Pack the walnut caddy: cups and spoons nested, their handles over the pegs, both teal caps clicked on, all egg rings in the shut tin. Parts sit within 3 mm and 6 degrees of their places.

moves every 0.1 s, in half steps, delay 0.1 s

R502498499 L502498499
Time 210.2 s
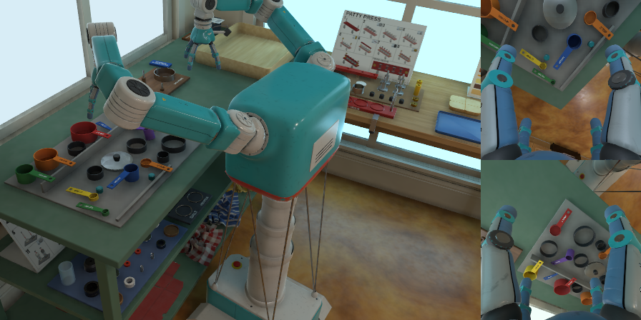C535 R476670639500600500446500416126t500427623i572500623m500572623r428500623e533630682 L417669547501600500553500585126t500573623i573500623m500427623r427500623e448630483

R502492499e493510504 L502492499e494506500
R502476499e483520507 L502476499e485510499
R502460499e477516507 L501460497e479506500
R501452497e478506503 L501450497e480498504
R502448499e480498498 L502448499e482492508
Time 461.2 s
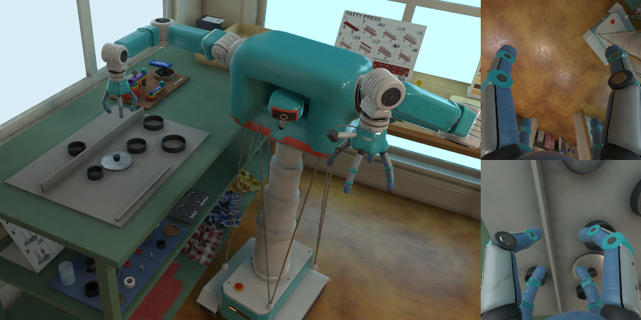C535 R405714614500600501529501404064t500461623i538500623m500539623r462500623e434661679 L581654464500600500416500554126t500573623i573500623m500427623r427500623e644631486

R484496413
R484498404
R484498398
R485496394
R485498395
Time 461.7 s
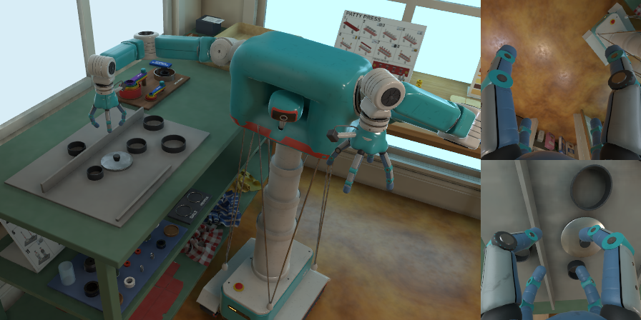C535 R400714588501600501529501404064t500461623i538500623m500539623r462500623e424669656 L581654464500600500416500554126t500573623i573500623m500427623r427500623e644631486

R485502395
R486516404
R488536416
R491550440
R495548472
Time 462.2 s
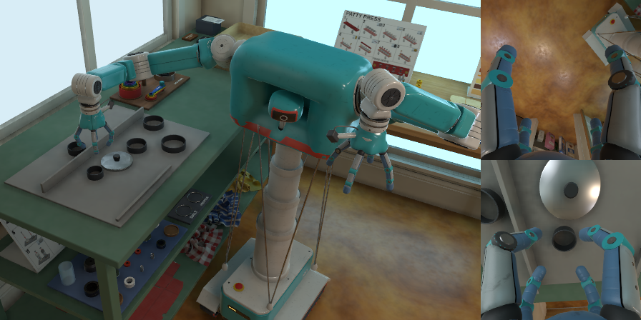C535 R396718561501600501529501404064t500461623i538500623m500539623r462500623e422676627 L581654464500600500416500554126t500573623i573500623m500427623r427500623e644631486

R498532492
R500514500
hold
hold
hold
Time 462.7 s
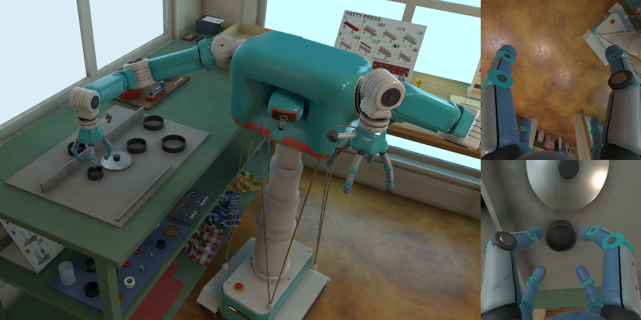C535 R396726557500600501529501404064t500461623i538500623m500539623r462500623e423680623 L581654464500600500416500554126t500573623i573500623m500427623r427500623e643631486

hold
hold
R501496504
hold
hold
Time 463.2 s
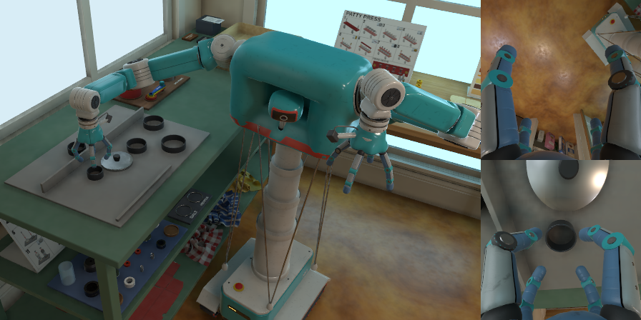C535 R396726557500600501529501404064t500461623i538500623m500539623r462500623e423680624 L581654464500600500416500554126t500573623i573500623m500427623r427500623e643631486

hold
R500518500
R499538498
R499544498
R499538498499500503500
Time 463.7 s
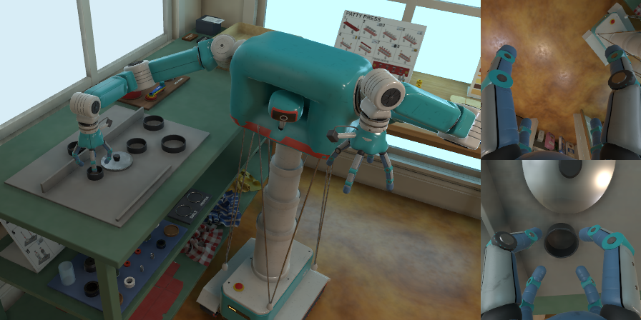C535 R395732557500600501529501404064t500461623i538500623m500539623r462500623e424681623 L581654464500600500416500554126t500573623i573500623m500427623r427500623e643631486

R500532500
R503524501
R503512501
R500502500
hold
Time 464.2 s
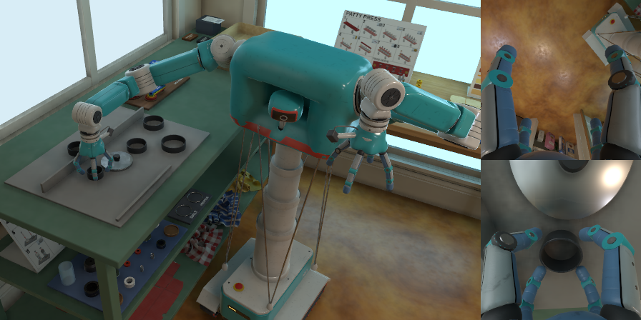C535 R395739557499600500529501404064t500461623i538500623m500539623r462500623e425685623 L581654464500600500416500554126t500573623i573500623m500427623r427500623e643631486

hold
Rt500505500i495500500m500496500r504500500
Rm500495500r505500500
Rt500505500i494500500m500495500r505500500
Rt500506500i494500500m500495500r505500500
Rt500506500i494500500m500495500r505500500
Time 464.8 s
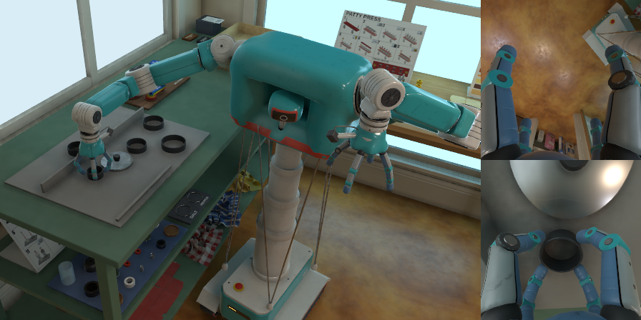C535 R395739556499600500529501404055t500466623i533500624m500534623r466500623e425685623 L581654464500600500416500554126t500573623i573500623m500427623r427500623e643631486

Rt500506500i494500500m500495500r505500500
Rt500502499i497500499m500497499r502500499
Rt500505498i491500497m500492498r508500498
Rt500509497i486500495m500487496r513500496
Rt500511497i485500495m500486496r515500496
R503494501t500510497
